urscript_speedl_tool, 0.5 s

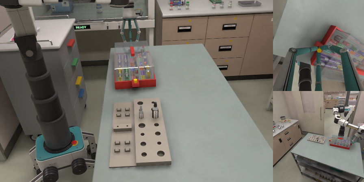R -52 552 1275, 2 97 -26, 7 -26 -96, 11, tips 0 -9 200, 11 7 199, -11 7 199. Base. Camera 629, -2 57 82, 100 4 0

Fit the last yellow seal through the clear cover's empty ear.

speedl(in_tool([-0.001, -0.004, 0.018, 0.00, 0.00, 0.00]), a=5)
rq_move(255)
set_thumb([0.000, 0.000, 0.000])
set_index([0.000, 0.000, 0.000])
set_middle([0.000, 0.000, 0.000])
set_base([0.000, 0.000, 0.000])
